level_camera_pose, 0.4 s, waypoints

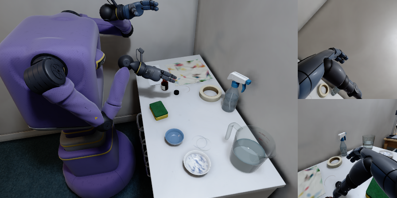R 36 543 731, 56 69 46, 70 -8 -71, 83, tips 17 -11 104, 26 92 107, 7 92 107. L -33 262 816, 60 -2 -80, -80 4 -60, 83, tips 17 11 104, 26 -92 107, 7 -92 107. Camera 692, -5 69 72, 100 8 0
R509636433556569546570492429083t500500500i500500500m500500500 L492566454560498420420504440083t500500500i500500500m500500500

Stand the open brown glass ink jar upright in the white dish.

R501652441535577553583501444083
